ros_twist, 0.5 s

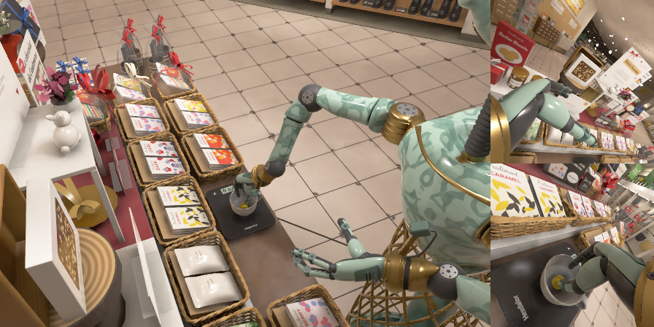R 408 -393 85, 13 7 -99, 44 -90 0, 14, tips 13 21 104, 13 58 105, 5 36 59. L 399 56 463, 22 -96 -14, -96 -24 17, 81, tips 13 10 103, 18 -89 104, 3 -89 105. Camera 635 415 1046, -20 -69 -70, -95 30 -2

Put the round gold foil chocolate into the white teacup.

right_twist: {linear: {x: -0.001, y: 0.000, z: 0.037}, angular: {x: 0.00, y: 0.00, z: 0.00}}
right_gripper: {position: 0.014}
right_thumb: {thumb_x: 0.000, thumb_y: 0.000, thumb_z: 0.000}
right_index: {index_x: 0.000, index_y: 0.000, index_z: 0.000}
right_middle: {middle_x: 0.000, middle_y: 0.000, middle_z: 0.003}
left_twist: {linear: {x: 0.000, y: 0.000, z: 0.000}, angular: {x: 0.00, y: 0.00, z: 0.00}}
left_gripper: {position: 0.081}
left_thumb: {thumb_x: 0.000, thumb_y: 0.000, thumb_z: 0.000}
left_index: {index_x: 0.000, index_y: 0.000, index_z: 0.000}
left_middle: {middle_x: 0.000, middle_y: 0.000, middle_z: 0.000}
